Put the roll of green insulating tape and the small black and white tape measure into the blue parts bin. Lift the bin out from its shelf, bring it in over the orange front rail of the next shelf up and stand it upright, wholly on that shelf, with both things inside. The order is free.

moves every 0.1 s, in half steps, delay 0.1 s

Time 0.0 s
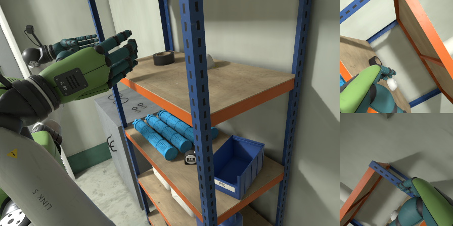C526 R465514360505486599599488493096t515488623i521606624m504606625r487607622l472604602e478594289 L411523482593489464464497407096t515512623i521394624m504394625r487393622l472396602e333597518

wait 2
Li501500500r500511501l500502501
Li502500500m501500500r500542494l502524507
Lm502500500r502564467l506554496
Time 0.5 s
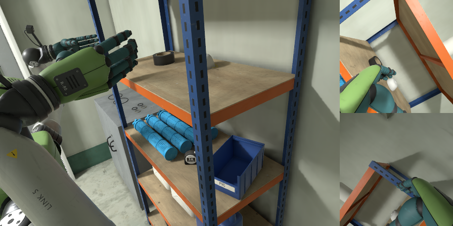C526 R465514360505486599599488493096t515488623i521606624m504606625r487607622l472604602e478594289 L411523482593489464464497407096t515512623i521394624m504394625r487395622l472396603e333597518

Lr503552448l507561468
Li501500500r502524456l504538454
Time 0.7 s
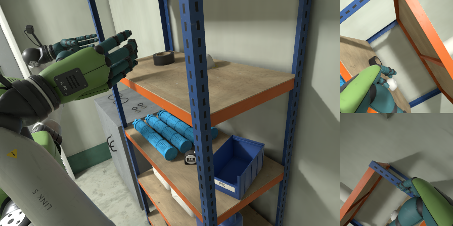C526 R465514360505486599599488493096t515488623i521606624m504606625r487607622l472604602e478594289 L411523482593489464464497407096t515512623i523395624m505394625r488436614l474422609e333597518

Ll502512463
Lr500500495l500500483
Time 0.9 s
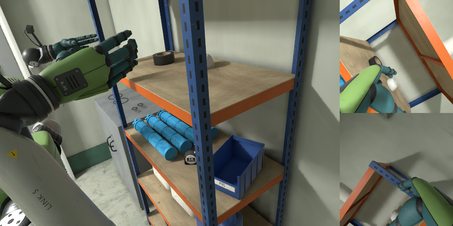C526 R465514360505486599599488493096t515488623i521606624m504606625r487607622l472604602e478594289 L411523482593489464464497407096t515512623i523394624m506394625r490461575l478461577e333597518

Li500502501r500499495l501500494
L504506496504502501500t500494501i500509501m500506500
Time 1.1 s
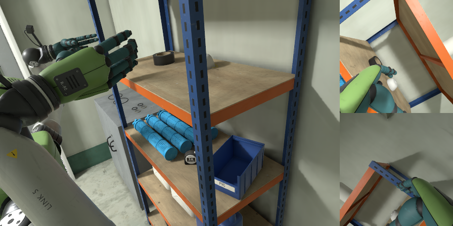C526 R465514360505486599599488493096t515488623i521606624m504606625r487607622l472604602e478594289 L411523482593489464464497407096t515512623i524395624m506394625r490460570l478461562e333597518

L511514491512506505500t500489501i500514501m500512500
L519522485520510511500t500489501m500512500r500500499
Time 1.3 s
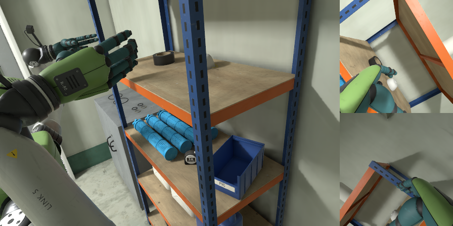C526 R465514360505486599599488493096t515488623i521606624m504606625r487607622l472604602e478594289 L412523482593490464463498407096t515511623i524398625m506395625r490460567l479461560e333597518

L525530479526514513500t500494500i500503499m500505500
L527536473530518514500t500495500i500501500m500505500
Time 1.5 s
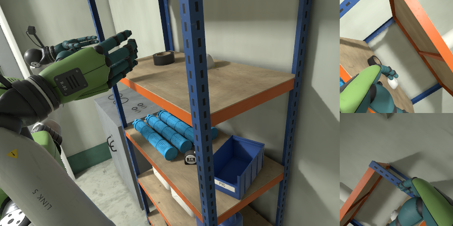C526 R465514360505486599599488493096t515488623i521606624m504606625r487607622l472604602e478594289 L414525480591496460460503408081t515502624i524408626m506404625r490459566l479461559e332597518

L529540472532518513500t500495500i500502500m500502500r500500499
L529540475530518512500t500489501i500507501m500506500r500500497l500499498
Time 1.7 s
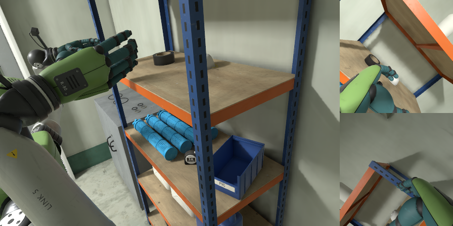C526 R465514360505486599599488493096t515488623i521606624m504606625r487607622l472604602e478594289 L417530477589506454453511412078t515500624i524408625m506406625r490460566l479461559e331598518

L529542475532520510500t500497500i500501500m500501500r500500499l500499500
L529544475532520510500t500502500r500500501l500500501
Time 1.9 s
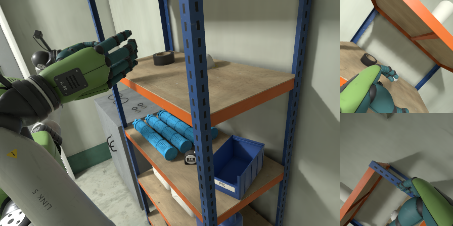C526 R465514360505486599599488493096t515488623i521606624m504606625r487607622l472604602e478594289 L420535474585515449447518417071t515496624i524411626m506409625r490460565l479461559e330599518

L529546475532520510500
L527548473531520507500r500500501
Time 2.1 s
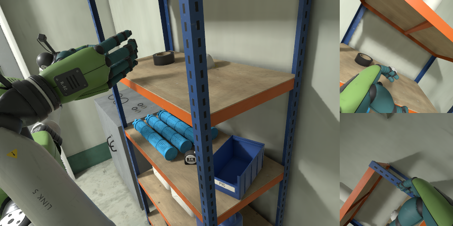C526 R465514360505486599599488493096t515488623i521606624m504606625r487607622l472604602e478594289 L423540471580525446440526424069t515494625i524411626m506409625r490460565l479460559e329600517

L527550473530520506500t500501500i500499500
L527554473533522506500
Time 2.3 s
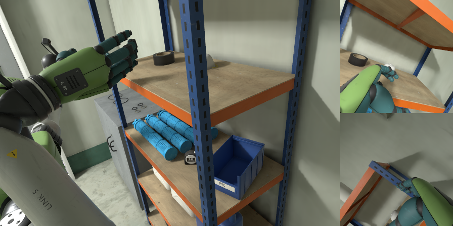C526 R465514360505486599599488493096t515488623i521606624m504606625r487607622l472604602e478594289 L425545468575534443434532432072t515497625i524410625m506409625r490460566l479461560e329600517

L529556472531522504500
L527558473531522502500
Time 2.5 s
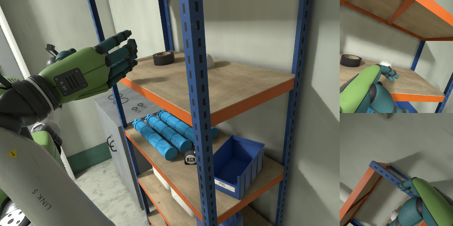C526 R465514360505486599599488493096t515488623i521606624m504606625r487607622l472604602e478594289 L428552465569543442428538442073t515497625i524409625m506409625r490460566l479461560e329601517

L527562473531522502500
L526564475531522502500
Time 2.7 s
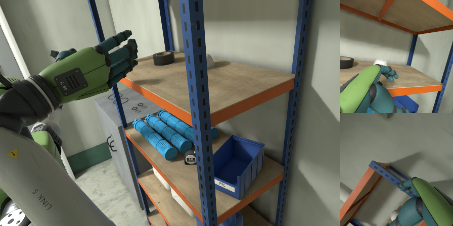C526 R465514360505486599599488493096t515488623i521606624m504606625r487607622l472604602e478594289 L431558462564550442423544453073t515497625i524409625m506409625r490460566l479461560e329601517

L526566475531524499500
L525568476530524497500
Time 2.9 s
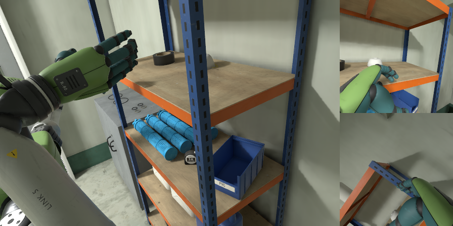C526 R465514360505486599599488493096t515488623i521606624m504606625r487607622l472604602e478594289 L434565459559557443419548465073t515497625i524409625m506409625r490460566l479461560e329602517

L525572476530524497500
L526572478530524497500
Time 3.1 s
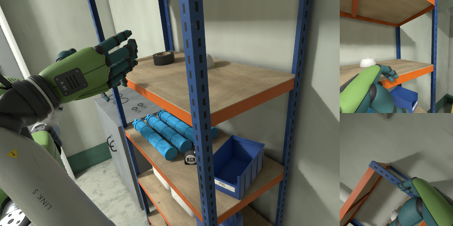C526 R465514360505486599599488493096t515488623i521606624m504606625r487607622l472604602e478594289 L436573456554563445417552479073t515497625i524409625m506409625r490460566l479461560e330602518

L525574479530524495500
L523576481529524492500
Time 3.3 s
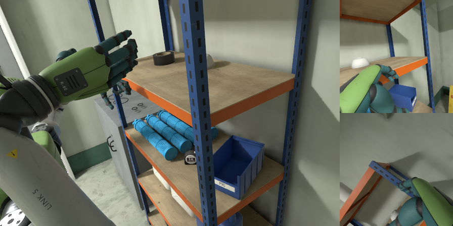C526 R465514360505486599599488493096t515488623i521606624m504606625r487607622l472604602e478594289 L439581454550569447416554492073t515497625i524409625m506409625r490460566l479461560e331603518

L526574483529522492500
L529572486529522492500
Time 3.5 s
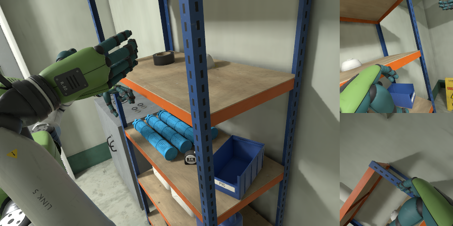C526 R465514360505486599599488493096t515488623i521606624m504606625r487607622l472604602e478594289 L441590452547573450418557506073t515497625i524409625m506409625r490460566l479461560e333603519

L532570489529524489500
L535568494528524488500e536506508
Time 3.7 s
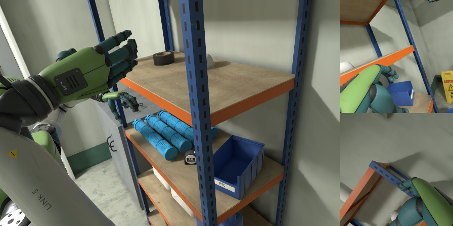C526 R465514360505486599599488493096t515488623i521606624m504606625r487607622l472604602e478594289 L444598450545577455421558519073t515497625i524409625m506409625r490460566l479461560e336604520

L541566500529522486500
L547562502529522486500
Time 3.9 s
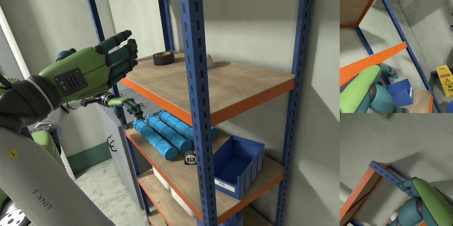C526 R465514360505486599599488493096t515488623i521606624m504606625r487607622l472604602e478594289 L448605450545579459426559532073t515497625i524409625m506409625r490460566l479461560e340605521

L550564505529522486500
L550560508529520486500
